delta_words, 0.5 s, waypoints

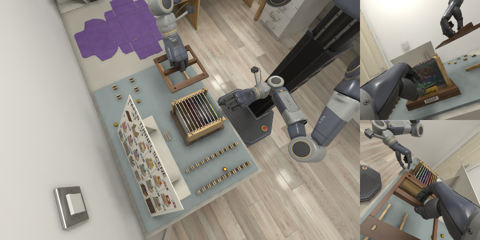R -6 613 467, 0 100 1, 45 1 -89, 8, tips 15 37 124, 24 60 125, 7 60 125, -10 42 56, -22 42 51. L 191 718 331, -72 68 -13, 58 70 40, 4, tips 15 -33 124, 16 -61 125, 7 -43 74, -10 -40 66, -21 -39 60. Base. Camera 813, -1 94 33, 100 1 0

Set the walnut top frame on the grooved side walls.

R right 45 up 44 near 114 cw 1 tipright 1 close 8t504528488i497486495m499487494r500500500l501500500 L right 0t500499500i500499500m500500500r500500500l500500500 B500500500
